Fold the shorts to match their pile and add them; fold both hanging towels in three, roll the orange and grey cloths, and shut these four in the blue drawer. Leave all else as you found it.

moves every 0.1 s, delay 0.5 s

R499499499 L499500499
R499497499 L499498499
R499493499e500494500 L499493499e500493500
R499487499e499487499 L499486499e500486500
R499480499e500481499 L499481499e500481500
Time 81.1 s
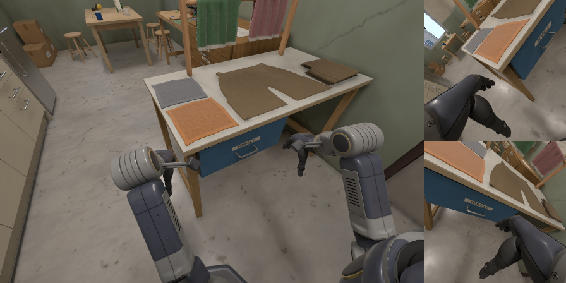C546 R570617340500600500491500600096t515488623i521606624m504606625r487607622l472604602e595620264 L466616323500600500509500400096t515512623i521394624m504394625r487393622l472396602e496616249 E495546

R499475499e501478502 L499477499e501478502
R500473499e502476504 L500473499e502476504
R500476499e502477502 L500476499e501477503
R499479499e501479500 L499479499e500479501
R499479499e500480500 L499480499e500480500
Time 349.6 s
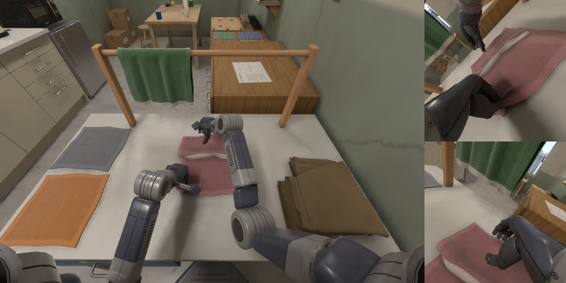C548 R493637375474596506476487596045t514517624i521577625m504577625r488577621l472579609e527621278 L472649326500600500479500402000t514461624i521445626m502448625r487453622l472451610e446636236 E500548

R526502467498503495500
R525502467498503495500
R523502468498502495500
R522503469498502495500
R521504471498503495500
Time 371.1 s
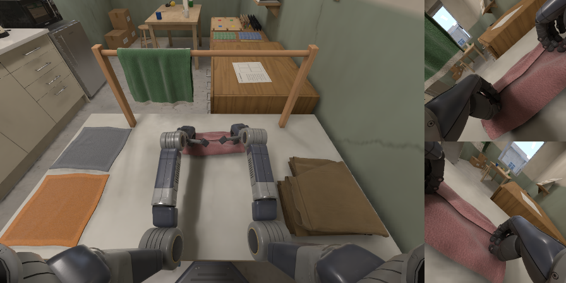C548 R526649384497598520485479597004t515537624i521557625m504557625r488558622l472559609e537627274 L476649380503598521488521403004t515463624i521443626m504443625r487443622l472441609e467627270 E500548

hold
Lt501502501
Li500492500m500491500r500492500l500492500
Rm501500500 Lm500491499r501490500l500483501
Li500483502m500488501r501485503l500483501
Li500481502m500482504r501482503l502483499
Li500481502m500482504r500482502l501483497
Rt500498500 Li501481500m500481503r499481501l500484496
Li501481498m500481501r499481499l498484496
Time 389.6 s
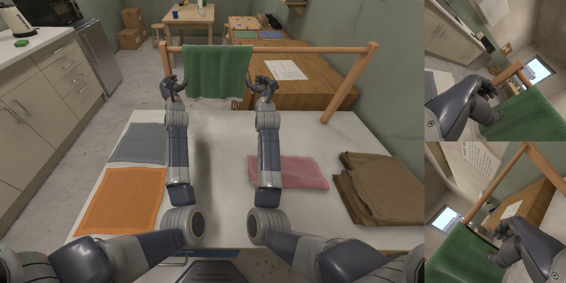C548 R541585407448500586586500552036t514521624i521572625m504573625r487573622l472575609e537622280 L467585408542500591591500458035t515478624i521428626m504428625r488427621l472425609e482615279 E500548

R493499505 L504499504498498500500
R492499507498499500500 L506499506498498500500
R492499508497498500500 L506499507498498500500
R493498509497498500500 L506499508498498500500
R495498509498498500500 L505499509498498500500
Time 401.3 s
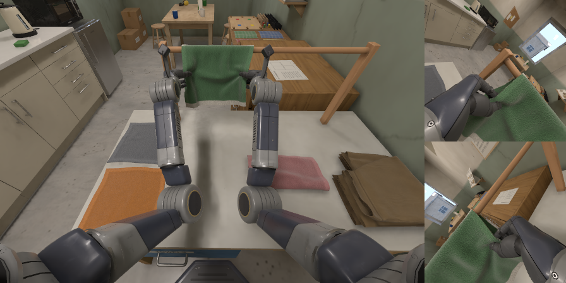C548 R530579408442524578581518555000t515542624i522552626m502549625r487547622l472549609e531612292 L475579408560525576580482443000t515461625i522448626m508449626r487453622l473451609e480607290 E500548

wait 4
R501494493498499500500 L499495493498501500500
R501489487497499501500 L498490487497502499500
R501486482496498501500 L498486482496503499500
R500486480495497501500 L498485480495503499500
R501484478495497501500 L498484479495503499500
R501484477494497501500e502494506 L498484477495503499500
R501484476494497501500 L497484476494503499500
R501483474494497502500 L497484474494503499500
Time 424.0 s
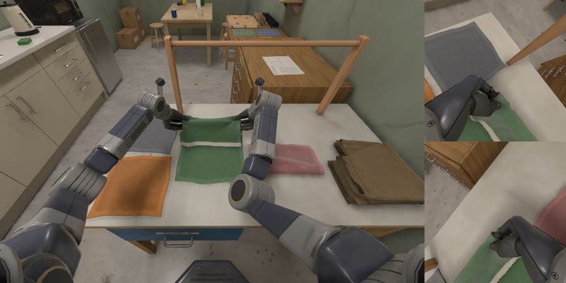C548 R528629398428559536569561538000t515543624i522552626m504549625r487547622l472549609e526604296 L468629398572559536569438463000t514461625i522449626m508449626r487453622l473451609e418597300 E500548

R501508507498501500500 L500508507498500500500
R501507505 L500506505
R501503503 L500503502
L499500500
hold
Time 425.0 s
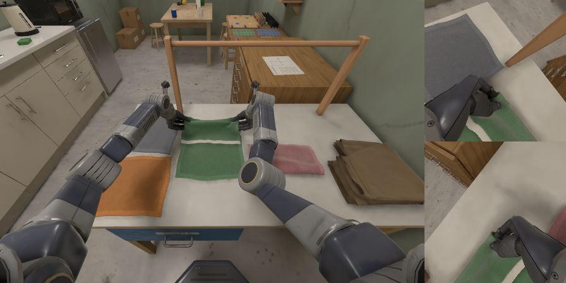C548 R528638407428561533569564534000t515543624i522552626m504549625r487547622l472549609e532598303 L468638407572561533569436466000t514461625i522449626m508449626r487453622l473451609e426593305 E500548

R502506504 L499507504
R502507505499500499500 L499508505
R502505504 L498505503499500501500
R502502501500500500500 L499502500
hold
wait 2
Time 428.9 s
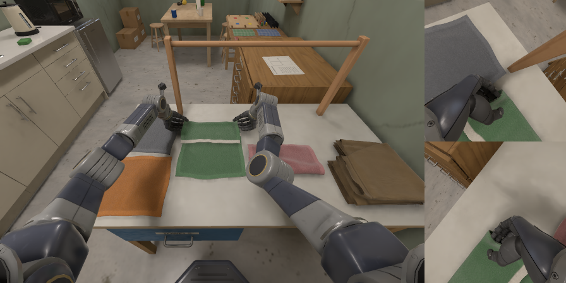C548 R535642410428562532569564534026t515526624i521567625m504567625r488568622l473570610e538595306 L461641410572561533570436467026t515474624i521432626m504432625r487432622l473430609e426592306 E500548

R506496496 L495496496
hold
hold
hold
R499495494501497498500t500491500i500509500m500509500r500509500l500509500 L501494495501503502500t500509500i500492500m500492500r500491500l500491500
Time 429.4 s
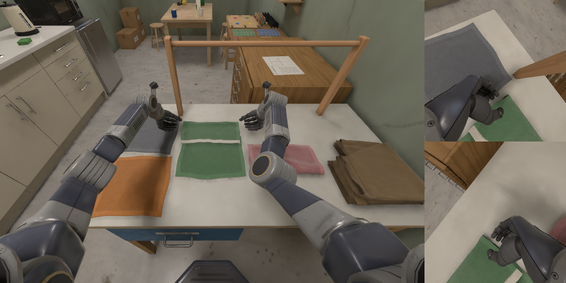C548 R541639408428562532569563534026t515526624i521567625m504567625r488568622l473570610e539596306 L455639408572561533570436467026t515474624i521432626m504432625r487432622l473430609e422593304 E500548

R499491490502494496500i500510500 L501490490502506504500i500491500m500491500r500490500e491498497
R498489487502492495500t500492500m500508500 L501488486502508506500t500508500
R499488485502491494500l500503499 L502487485502509506500
R498488484502491493500 L503488485502509506500
R498489484502491493500 L503489485502510507500
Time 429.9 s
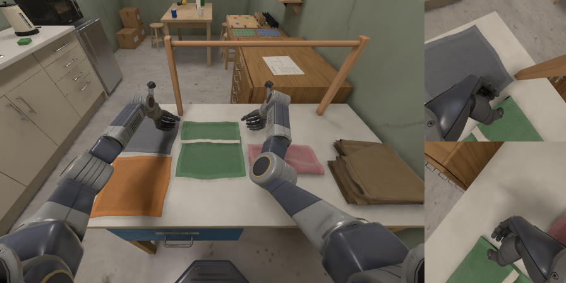C548 R542638407428562531570563535028t515525624i521569625m504569625r488570622l473571610e539597305 L454638407572562532570437465029t515475624i521431626m504431625r487431622l473428609e420593303 E500548

R497492484502489493500 L503491484502511508500
R497494483502488493500 L504493482502511508500
R496496481503488492500 L505496481502512508500
R496497481503488492500e493511490 L505498481503512508500
R496499480503488492500 L505499480503512508500e490501493
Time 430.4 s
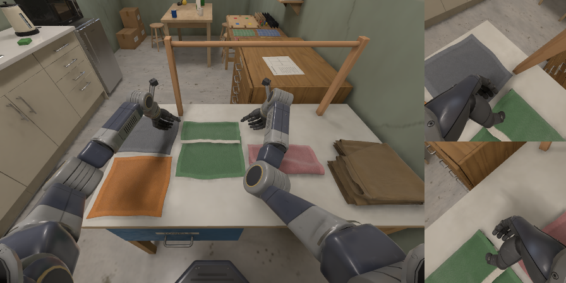C548 R541633400432570522570553549044t515517624i521577625m504577625r488577622l473579609e535602301 L455633400569569523570447452044t515483624i521423626m504423625r487422622l473421609e414594299 E500548

R496500480502488491500 L505499480502513509500
R495500480502487491500 L506499480502514509500
R495500479503486491500 L506500479503513509500
R494500479503486491500 L506500479503513509500
R494501479503487491500 L507500478503514510500
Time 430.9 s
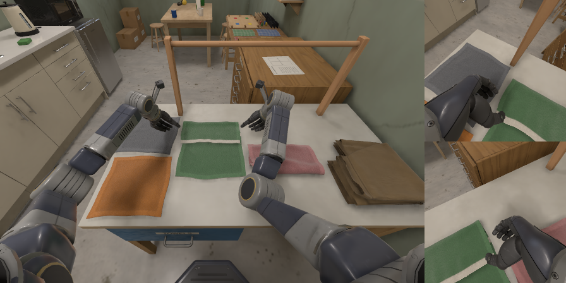C548 R539631390439578512564540566044t515517624i521577625m504577625r488577622l473579609e531608295 L457631389561578513564460435044t515483624i521423626m504423625r487422622l473421609e408595295 E500548

R494501479503487491500 L507501478503514510500
R494501478503486491500 L508502478503513509500e493499495
R494502478502487491500 L508502479503513509500
R494503478502487491500 L508501479502514509500
R494503479503487491500 L508502479502513509500
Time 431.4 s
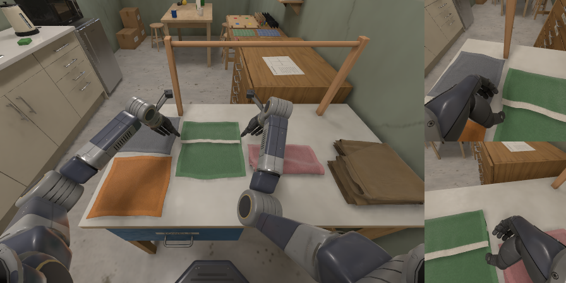C548 R537632379452588503551525582044t515517624i521577625m504577625r488577622l473579609e531616287 L459632378548588503551475418044t515483624i521423626m504423625r487422622l473421609e404597291 E500548

R494503479503487491500 L507503479503513509500
R493503479503487492500 L508503479503513509500
R493503479502488492500 L508503479502512509500e495496498
R494504480502489492500 L508504480502511509500e495495499
R494505481502489492500 L508504481502511508500
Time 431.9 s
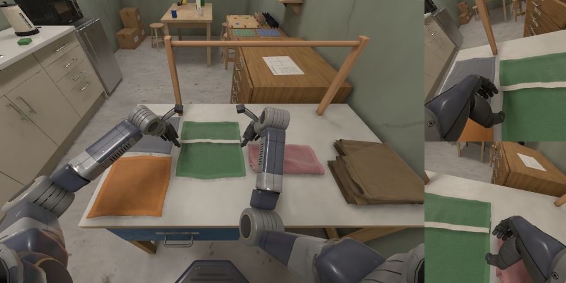C548 R534633367469595498532513594044t515517624i521577625m504577625r488577622l473579609e532623278 L462633367532595498532487406044t515483624i521423626m504423625r487422622l473421609e400597287 E500548

R494508481502489493500 L508508482502511507500
R494512482502490493500 L507512482502510507500
R494517483502490494500 L507517483502509507500
R495519483502491494500 L507519484502509506500
R495519484502492495500 L507519486502508505500
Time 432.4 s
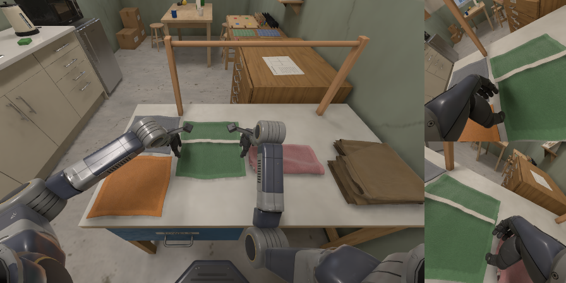C548 R530636356486599497510504599044t515517624i521577625m504577625r488577622l473579609e535628269 L466636355514599497510496401044t515483624i521423626m504423625r487422622l473421609e398596285 E500548

R496516487502493496500 L506516488501507505500e500502498
R498510492501496497500 L504510492e500499500
R499503497500499499500
L500500499500500500500
hold
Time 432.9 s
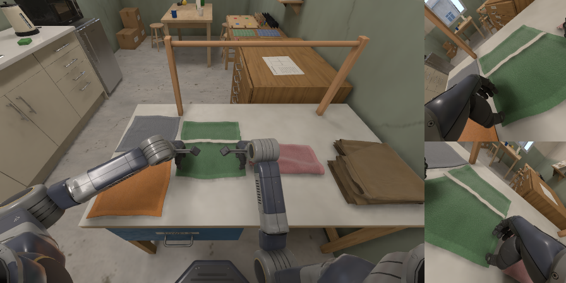C548 R528645348497600499494501600044t515517624i521577625m504577625r488577622l473579609e541633256 L469645348503600500495500400044t515483624i521423626m504423625r487422622l473421609e397599282 E500548

R501500500 L500500499
R502504501 L500504500
R502507502500501500500 L500507502
R501506501 L500505501501500501500
hold
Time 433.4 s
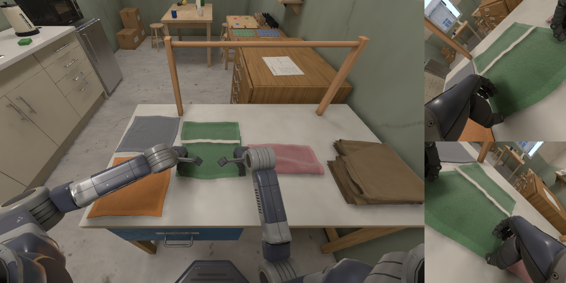C548 R527648346500600500491500600044t515517624i521577625m504577625r488577622l473579609e543634253 L470648346500600500491500400044t515483624i521423626m504423625r487422622l473421609e397599282 E500548

hold
hold
R501500499 L500501499
R501502499 L501503500
R500504499 L501505500
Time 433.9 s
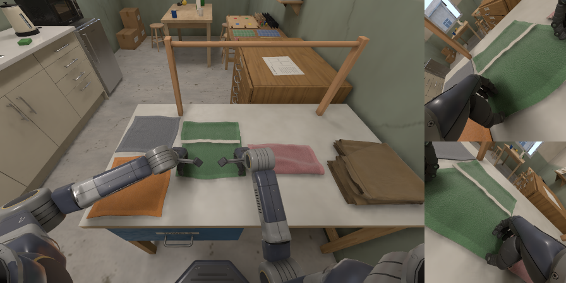C548 R527650347500600499492501600044t515517624i521577625m504577625r488577622l473579609e543634253 L469650347499600500491500400044t515483624i521423626m504423625r487422622l473421609e398600282 E500548

R500505499 L501505499
R500505499 L500505499
R500505499 L500506499
Rt501499500 L500506499499500500500
R501505499 L500505499
Li500499500m501499501
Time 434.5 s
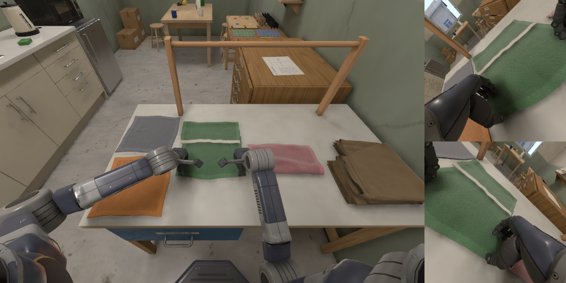C548 R527651347500600500492500600044t515517624i521577625m504577625r488577622l473579609e543634252 L469651347500600501491501400044t515483624i521424626m504423625r487422622l473421609e398601282 E500548

hold
R500505499m500501501
Ri501500500
Lt500501501
Rt501504500i500495500m500496500r500495500l500494500 Lt500495500i500505500m500505500r500505500l500506500
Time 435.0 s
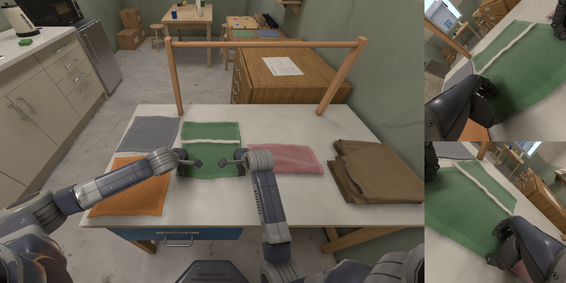C548 R527652348500600500492500600045t515517624i521577625m504576625r488577622l473579609e543634253 L469652348500600501491501400044t515483624i521423625m504423625r487422622l473421609e398601282 E500548

Rm500495500
Rr500495500l500494500 Lr500505500l500506500
Rt500505500i500495500m500496500r500495500l500495500 Lt501495500i500505500m500505500r500505500l500505500
Ri500495500m500496500r500495500l500494500 Li500505500r500505500l500505500
Rt501500500i500495500m500496500r500494500 L500504498t501495500i500505500m500505500r500505500l500505500
R501504499i500495500m500496500r500494500l500495500 Lt500495500i500506500m500505500r500505500l500505500
Rt501499500i500495500m500496500r500494500l500495500 L500505499t500495500i500506500r500505500l500505500
R501505498i500495500m500496501r500494500l500495500 Lt500495500i500506500m500504500r500505500l500504500
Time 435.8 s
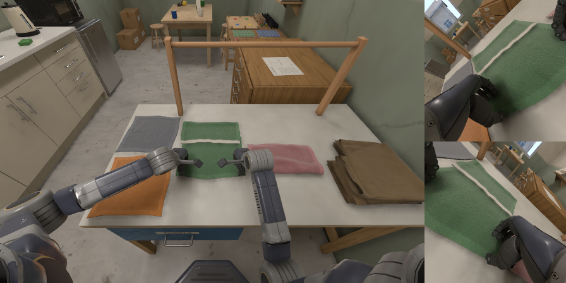C548 R527652348500600500492500600038t514518624i521572625m504571625r488570622l472571609e543634253 L469652348500600501491501400037t515480624i521427626m504429625r487429622l473429609e398601282 E500548

Ri500494500m500496501r500494500l500495500 Lt500494500i500507500m500504501r500506500l500504500
Ri500494499m500496500r500494500l500496500 Lt501494500i500507500m500504501r500506500l500504500
Ri500494500m500495500r500494500l500495500 Lt501494500i500507499m500505500r500506500l500504500
Ri500494500m500495500r500494500l500495500 Lt501494499i500508499m500506499r500506500l500504500
Ri500495500m500496500r500494500l500495500 Lt500494500i500508500m500506500r500506500l500504500
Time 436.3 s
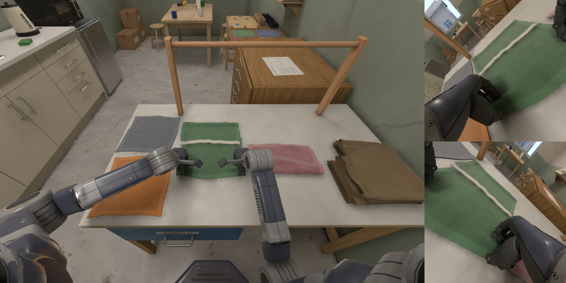C548 R527652348499600500492499600034t515518624i521567626m504566625r488562622l472564609e543634253 L469651348500600501491501400028t514477625i521433626m504434625r487436622l473436609e398601282 E500548

R501506498i500493499m500495500r500494500l500495500 Lt500494500i500506500m500505500r500506500l500504500
Ri500493499m500495500r500494499l500495500 Lt500495500i500503499m500504500r500506500l500504500
Rl500495500 L500505498t500493500i500501499m500505500r500506500l500504500
Ri500495500m500496500l501495500 Lt500496499m500505500l500504500
R501505498i500495500m500496500r500499500 Lt500496499i500501500m500501500r500501499l500503500
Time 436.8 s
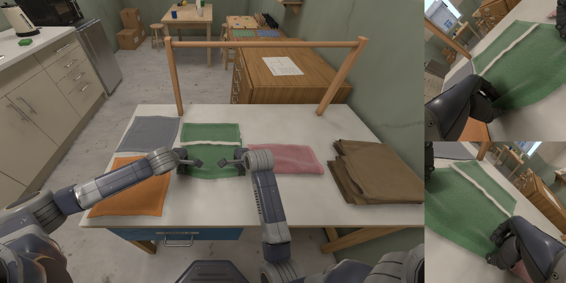C548 R527652348499600501492499600026t515518624i521560626m504559625r488553622l472557609e543634253 L469651348500600501491501400013t515470624i521441626m504441625r487445622l473442609e398601282 E500548

Ri500495500m500496501 Lt502479493i500511497m500505497r500499499
Ri500494498m500496500 Lt504463484i499519492m500510495
Rm500495500 Lt507453474i498525488m501513493
Rt501515499i499495498m500498499 Lm501512494
Rt503532492i499490495m501495497 Lt506460476
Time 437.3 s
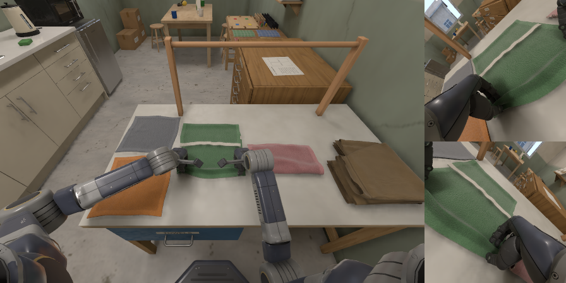C548 R527652348499600500492499600020t515518624i521553626m504553625r487547621l472550609e543634253 L469651348500600501491501400010t515468625i521443626m504445626r487452622l472448609e398601282 E500548

R501506498t505546483i498483491m501491495
R501505499t505546479i498481489m501489494 Lm500514494l500501500
hold
Rm501491495 L499506498r500501500
R501505499t505543478
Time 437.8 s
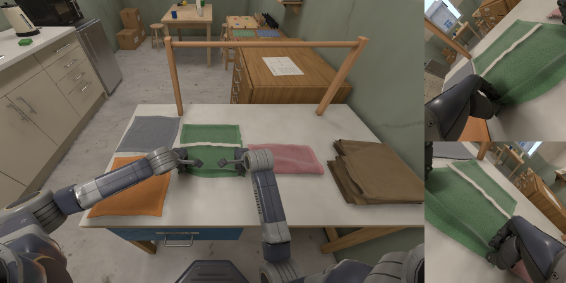C548 R527652348500600500491500600005t515525624i520543623m504547624r487547621l473549609e543634253 L469651348500600501491501400001t516460623i522444626m505444625r487451621l473448609e398601282 E500548

hold
hold
Rt505543478
hold
hold
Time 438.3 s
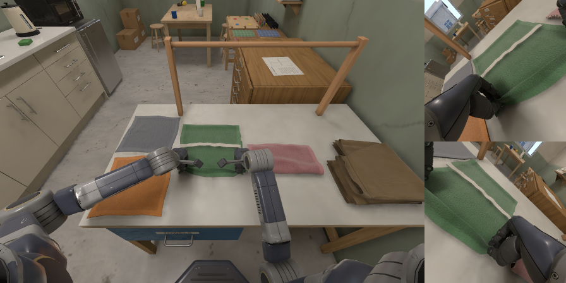C548 R527652347499600500492500600000t516530623i521544624m504544623r488547621l473549609e543634253 L470651348500600501491501400000t516460623i522444626m503445625r487452621l473449609e398601282 E500548

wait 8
R501502495 L498503494
R501499491 L498500489498499500500
R501497487500499499500 L498498485498499500500i497525488
R502495484 L499496483t505461477l500501500
R502495482t505542478 L499496481
R502497481 L500498480i497526487
R501499478 L500499477m502513494e495502491
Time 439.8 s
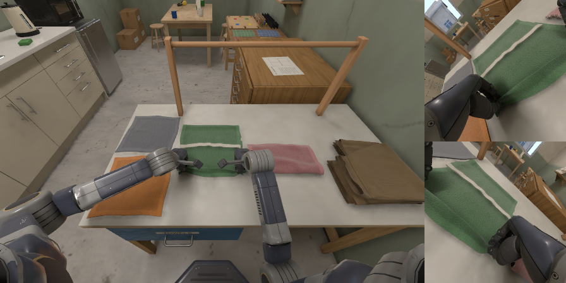C548 R527651345499600500492500600000t516531624i521546624m504544623r488547621l473549609e544635251 L469651346500600500491500400000t516459623i522444626m503445625r487452621l473449609e397601280 E500548

R501500475 L500499474e494501490
R501500473 L500499473e495502489
R501499471 L500499472e496503488
R501499472500500500500 L500500472499500500500t504462476e496503488
R500500474 L500500474e496502489
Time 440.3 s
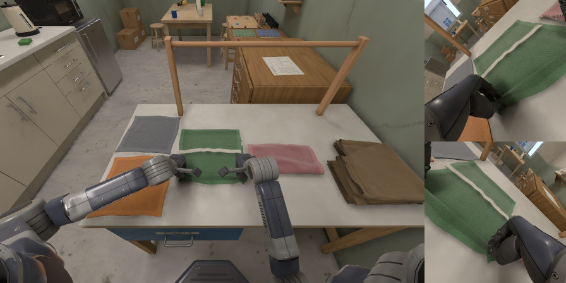C548 R528650336500600500491500600000t516532624i521546624m504544623r488547621l473549609e548636244 L469650335500600499492499400000t516459623i522443626m504445625r487452621l473450609e395602276 E500548

R500500480 L501499480
R500498486 L500498486
R501492493 L500493494
R501486500 L500485500
R500478505 L500478505
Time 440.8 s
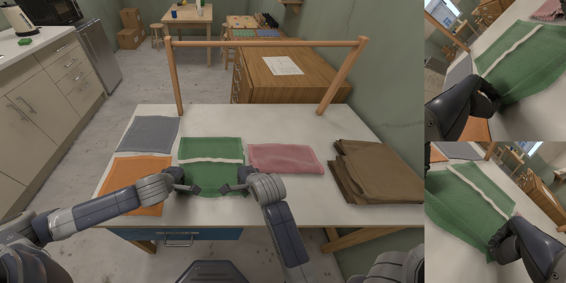C548 R528649322500600500491500600000t516532624i521546624m504544623r487547621l473549609e557635233 L469649321500600499492499400000t517458623i522443626m506445626r487452621l473450609e392604269 E500548

R500475508 L500474508
R501475512501500500500 L501475511501500500500
R501478515 L501479515502500500500
R501481518502500500500 L500482518e502490515
R500484520 L500483520502500500500
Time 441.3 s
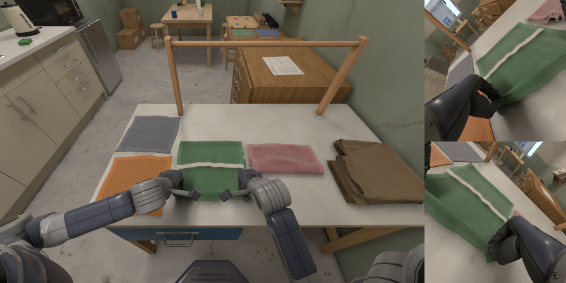C548 R527643319500600500491500600000t516532624i521546624m504544623r487547621l473549609e556635234 L469643319500600499492499400000t517458623i522443626m506445626r487452621l473450609e392603270 E500548

R501487521502500500500 L500486521
R501489522 L500490522502500500500
R501492522502500500500 L500492522502500500500
R501494522502500500500 L500494522502500500500
R501495522502500500500 L500495523502500500500e503493510
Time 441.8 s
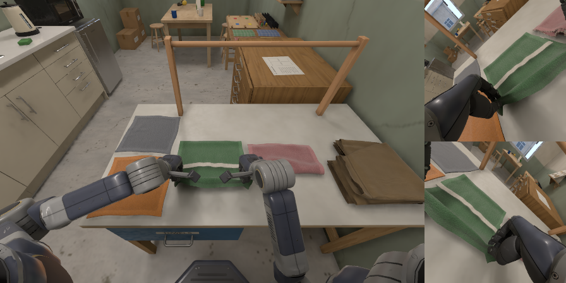C548 R527632328500600502491498600000t516532624i521546624m504544623r487547621l473549609e546635248 L469632328500600501492501400000t517458623i522443626m506445626r487452621l473450609e393599277 E500548

R501496522502500500500 L500496523502500500500e503493509
R501498521502500500500 L500497521502500500500e503495508
R500499520502500500500 L500498520e504497507
R500501519 L500501519502500500500e504499506
R501503518502500501500 L501503517e504500505
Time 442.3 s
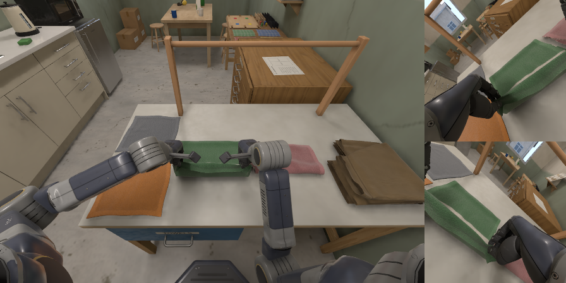C548 R528628341500600505491495599000t516532624i521546624m504544623r487547621l473549609e540633259 L469628341500600504492504400000t517458623i522443626m506445626r487452621l473450609e395596283 E500548

R501506516 L500505516502500500500e504500504
R501507515502500500500 L500506515e504501503
R500508514 L500508514e504502503
R500508513502500500500 L500509513501500499500e504503502
R501508511 L500509512502500499500e504502502
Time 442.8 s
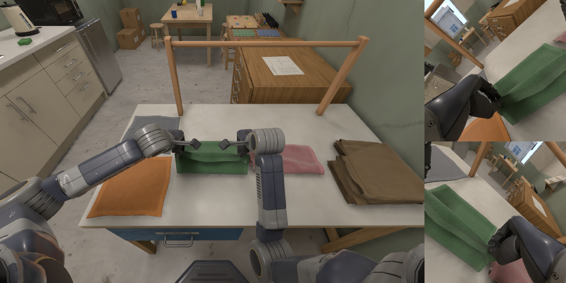C548 R528628352500600508491492599000t516532624i521546624m504544623r487547621l473549609e537630265 L469628352500600506492506401000t517458623i522443626m506445626r487452621l473450609e398594287 E500548

R501508509 L501508509e504502502
R501505505 L501504505
R501501501
hold
hold
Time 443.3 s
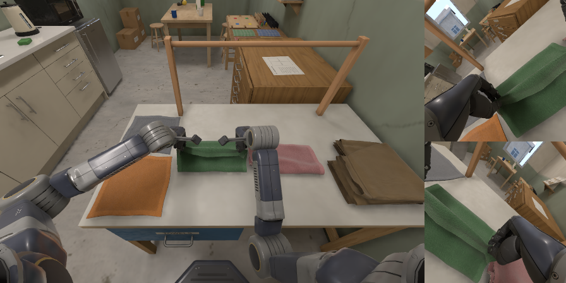C548 R527633361500600510491490599000t516532624i521546624m504544623r487547621l473549609e537630267 L469633361501600509492509401000t517458623i522443626m506445626r487452621l473450609e400595288 E500548

R500501503501500500500 L500501502501500500500
R500503507502500500500 L500504506502500500500
R501505510503500501500 L501506509503500500500
R501506511504500501500 L501506509504500500500
R501508510504500500500 L500507509504500500500
R500509510503500500500 L500509509504500500500
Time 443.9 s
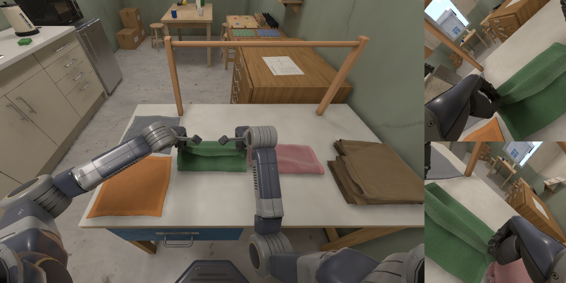C548 R527634362499599510491490599000t516532624i521546624m504544623r488547621l473549609e537629267 L469634362501600509492509401000t517458623i522443626m506445626r487452621l473450609e400596288 E500548

R500510509503500501500 L500510508504500500500
R500511508503500501500 L500511507503500500500
R501512507503500500500 L500511506502500500500m499514493
R501512506 L500511505502500500500
R500510504502500500500 L500511504502501500500
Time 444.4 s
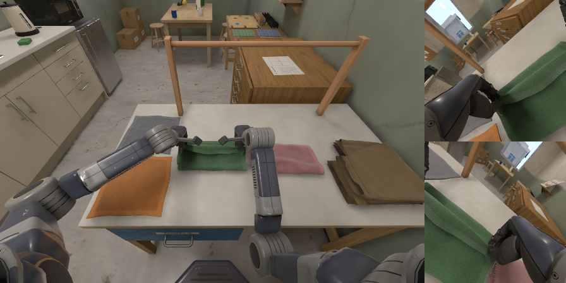C548 R527638368499599516491484598000t516532624i521546624m504544623r487547621l473549609e538629267 L469638367501599515492515401000t517458623i522443626m506445626r487452621l473450609e402598288 E500548

R500508503 L500509503502500500500e501502499
R500505501 L500505501
hold
hold
L500499499
